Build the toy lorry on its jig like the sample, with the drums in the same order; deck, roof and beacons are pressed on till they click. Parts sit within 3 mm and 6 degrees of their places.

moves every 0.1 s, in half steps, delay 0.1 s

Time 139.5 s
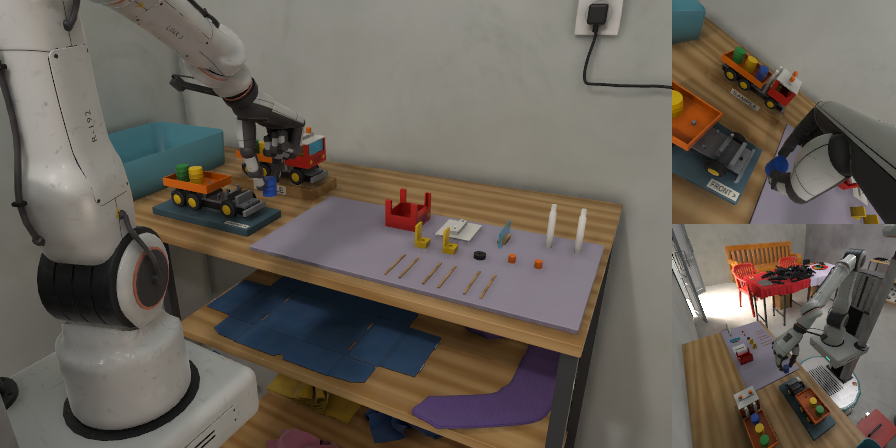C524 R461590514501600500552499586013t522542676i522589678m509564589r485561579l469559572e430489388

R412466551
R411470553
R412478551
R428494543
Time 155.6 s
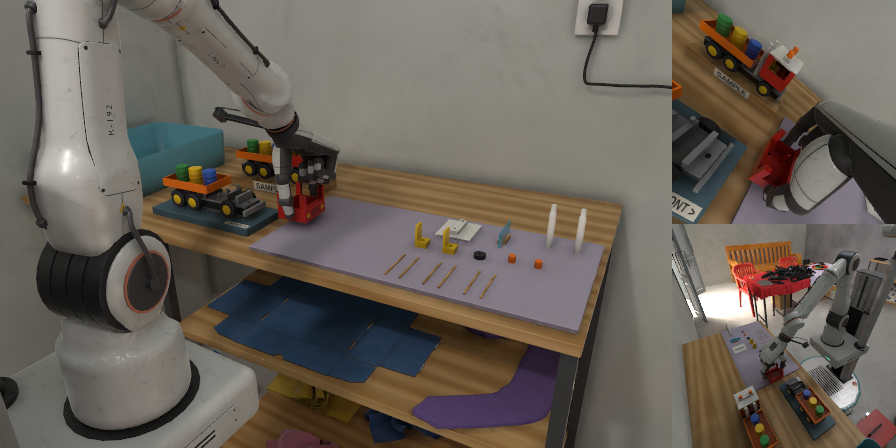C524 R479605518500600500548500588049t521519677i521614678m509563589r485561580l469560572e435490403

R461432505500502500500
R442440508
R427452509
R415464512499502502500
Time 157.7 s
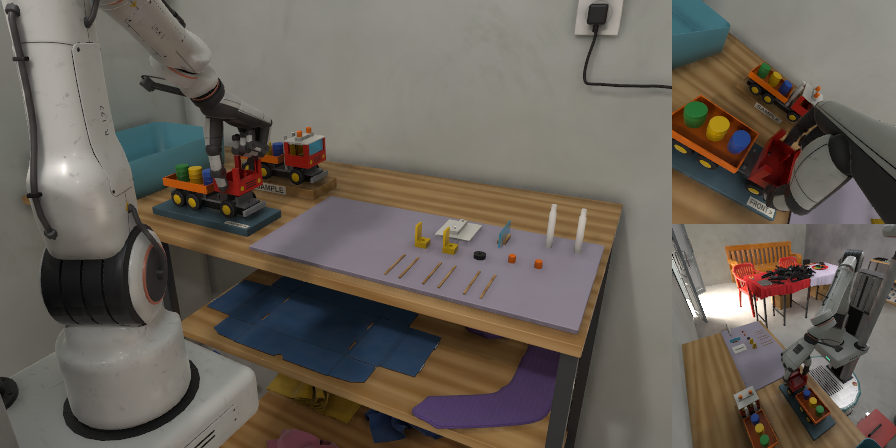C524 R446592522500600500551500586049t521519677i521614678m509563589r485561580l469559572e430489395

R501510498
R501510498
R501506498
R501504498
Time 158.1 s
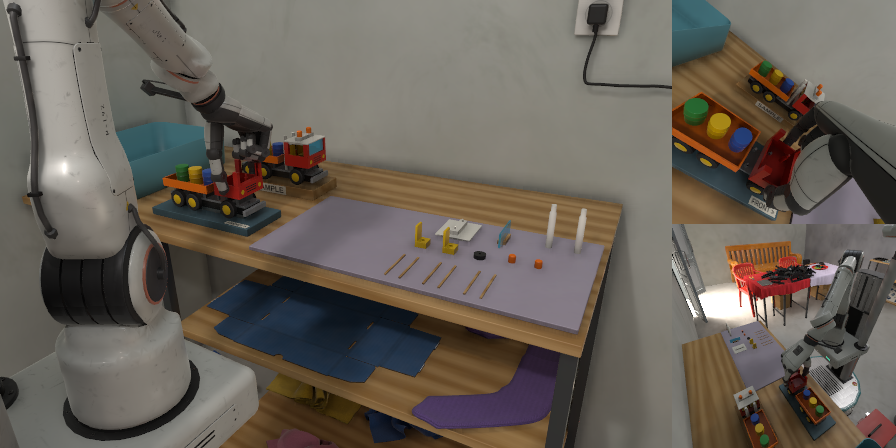C524 R446594522500600500551500586049t521519677i521614678m509563589r485561580l469559572e430489396

R501502498
R501500498
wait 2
Rt500509499i501491499
R501498498t500499500i500499500
Ri500501500
Rt500499500i500502500
Rt500499500i500502500
R501496498t500498500i500502500
R501486498t500494500i500505500m500499506r500499502l501497503
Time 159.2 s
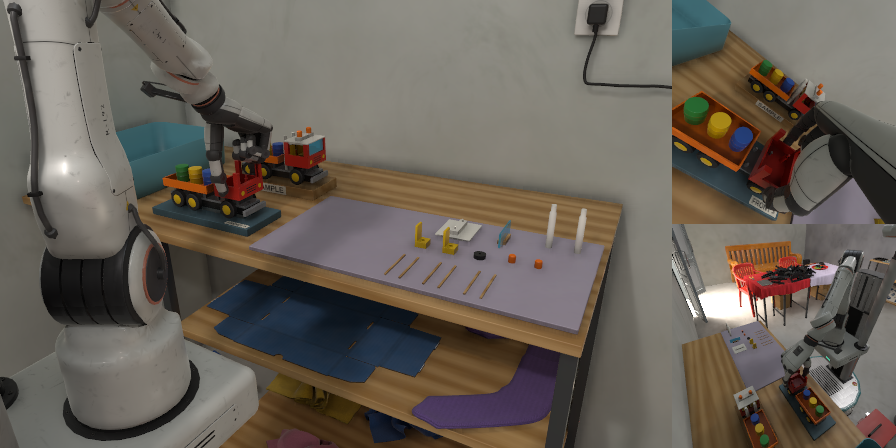C524 R446595522500600500551500586052t521517677i521617678m509563589r485561580l469559572e431489396

R501470498t500495500i500504500m500498510r500497509l500498504
R503450499t500497500i500502500m500499512r500499507l501497508
R506438497m500500509r500499504l500500505
R523444487500504500500m500501506r500500503l501500503
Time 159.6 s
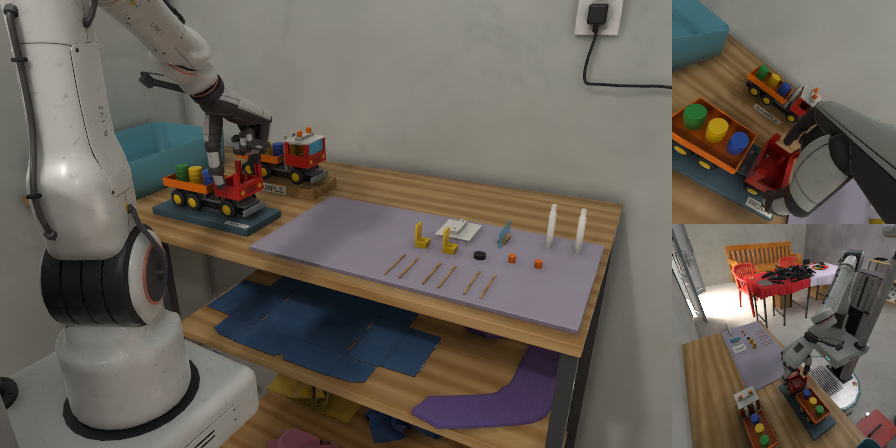C524 R446589523500600500551500586058t521512677i521621678m509561598r486558587l469557577e430489394

R538458479500508500500m500500504r500500503l501500502
R543478478500508500500r500500503l501500502
R539488482500508500500m500500501r500500503l500500502
R522498489r500500503l500500502
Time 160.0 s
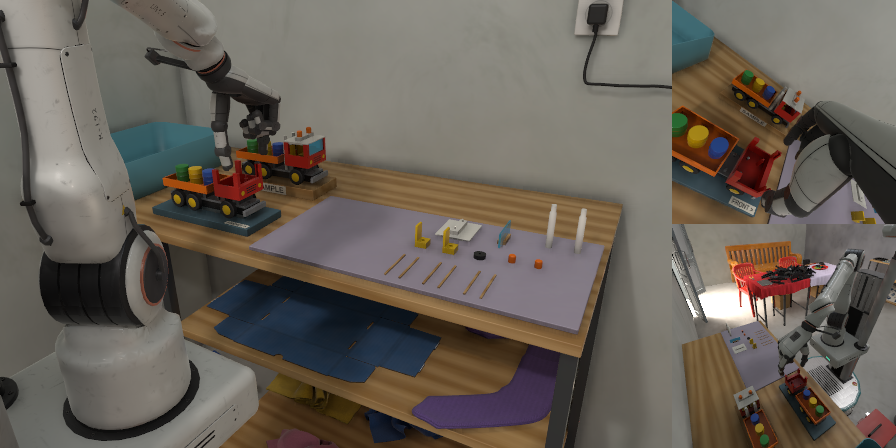C524 R453580519500600501554499584058t521512677i521621678m509562605r486558590l469556581e430489388

Ri501500500
Rr500499502l501499502
hold
hold
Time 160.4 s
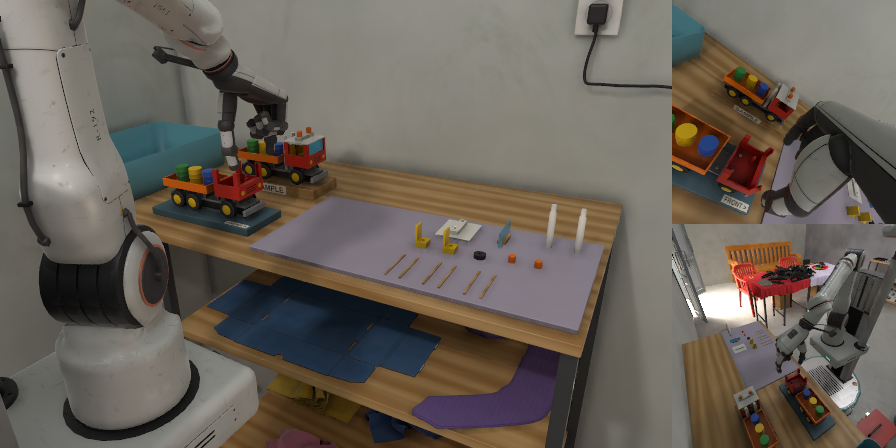C524 R456579518500600500556500583058t521512677i521621678m509562605r486558593l469556583e430489388

Rt501497501i500504501
Rt500489501i499513501
Rt501480500i500518500
Rt500478498i500521498
Rt500484497i500515497
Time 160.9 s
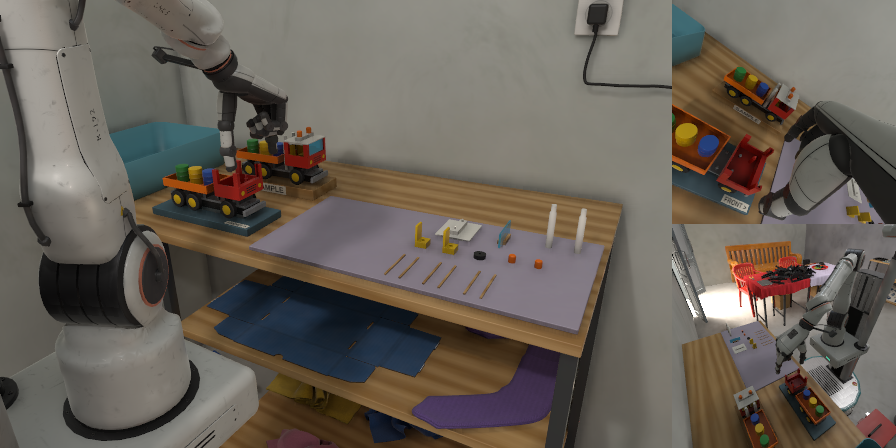C524 R456579518500600500556500583076t521500678i521634679m509562605r486557594l470555584e430489388

Rt500492498i500508498
hold
hold
hold
R502482496
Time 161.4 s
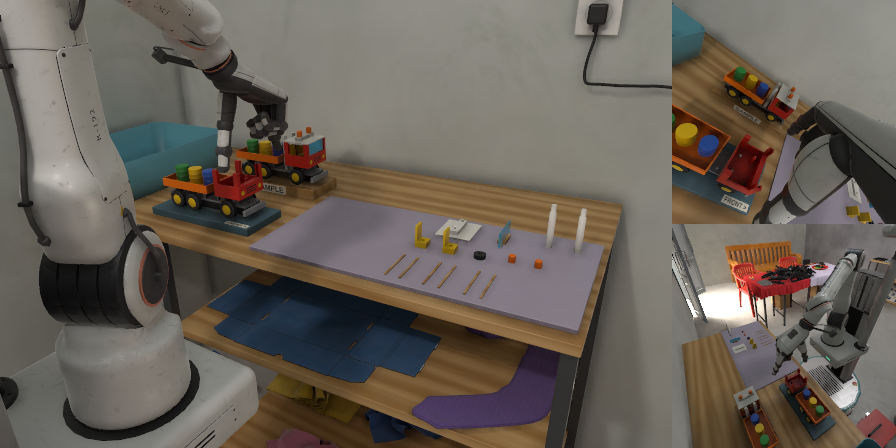C524 R456579518500600500556500583100t521484675i521648676m509562605r486557594l470555584e430489388

R502464496500502500500t500509502i500491502
R507444495500504500500t500514502i500485502
R514432491500506500500t500517501i500483501
R523430487500506500500t500512500i500488500
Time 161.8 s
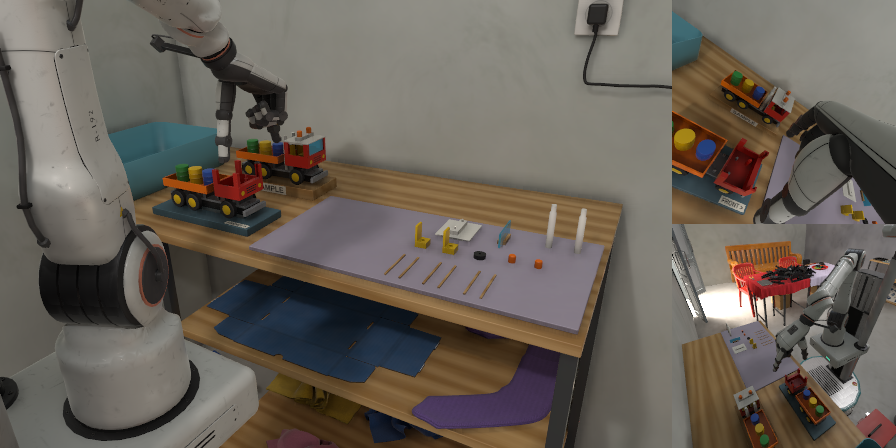C524 R456573518500600500557499582087t522492677i521639678m509562605r486557594l470555584e430489386

R532440483497508501500t500510500i500489500
R541452478497510501500t500512500i500488500
R547466475500510500500t500513500i500488500
R560480468500510500500t500511500i500488496
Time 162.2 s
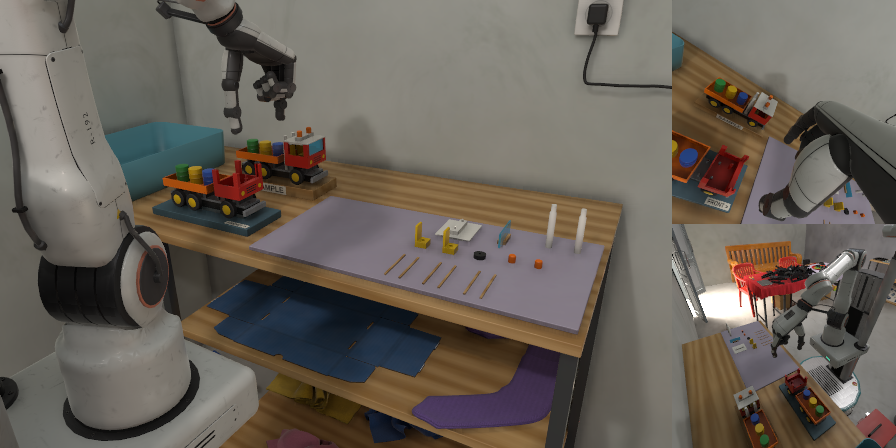C524 R463559514500600500562500578063t522508677i521622678m509562605r486557594l470555584e429489383

R571492465498512499500t500509498i500488487
R580504461498514499500t500509492i502488480
R580516459498516499500t500510485i502490483
R584528456499516497500t500507485i502490491
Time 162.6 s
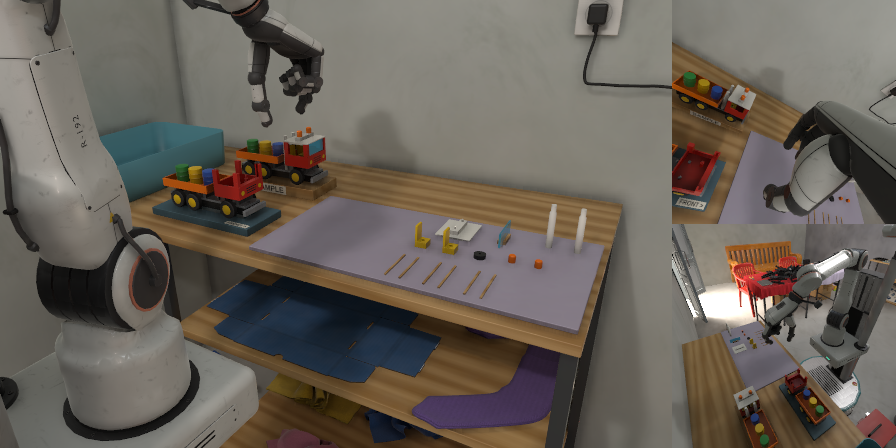C524 R477557507499600500569501573040t522522674i522604665m509562605r486557594l470555584e427490381

R589536456501516498500t500503491i500496498
R586542457501516498500t502506492i501495500
R586546457499518497500t502511494
R583550458499518497500t500502500i500497499r500500499
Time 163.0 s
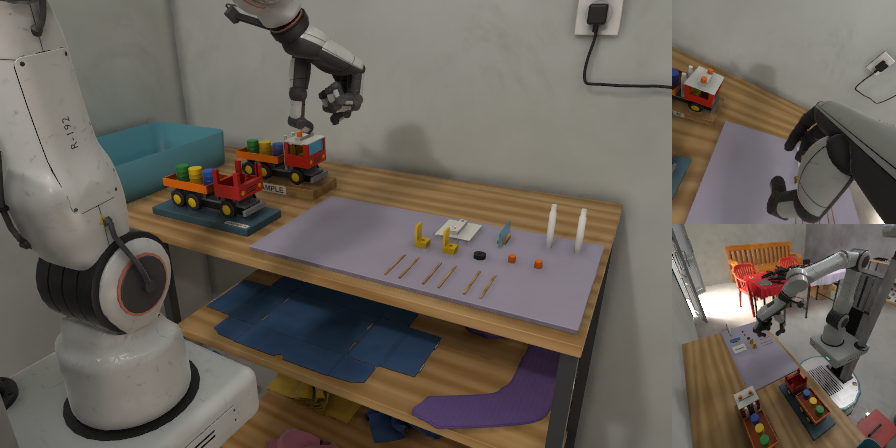C524 R496564498499600500577501564028t522530659i524596657m509562605r486557594l470555584e425490382

R580550459499516497500t500498499i500499500r501500500
R580554459499516497500t500499499r501500500
R582554460499518497500r500500501
R582554460499518497500t501505499r499500500
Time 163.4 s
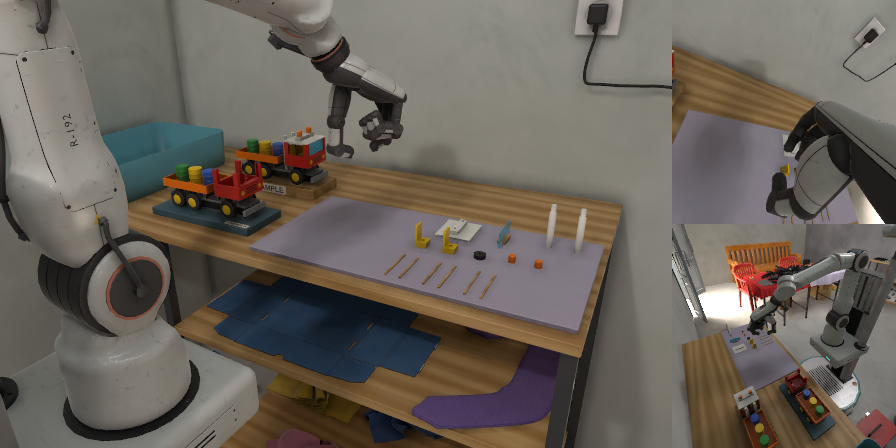C524 R514576489499600500584501554023t523533656i524594656m509562605r487557594l470555584e427489387

R580554461499516497500t501504499i500497499
R580556459499516497500t501507498i501494498m500500497r500500496l500501497
R580554461499518497500t500500499i500499500m500500501r501500500l501500500
R580554459499518497500t500503499i500497499m500500499r500500499l501500499
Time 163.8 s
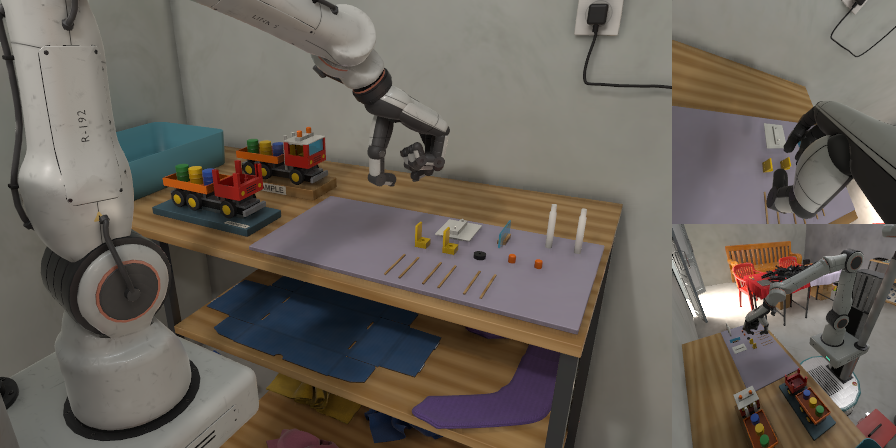C524 R531588481498600500590502543016t524539654i525592656m509562604r486557593l470556584e433489395

R580554459499518497500t500499501i499503501m500500502r500500502l500500502
R582554460499516497500l500500501
R579552462500514496500
R573556464500510496500
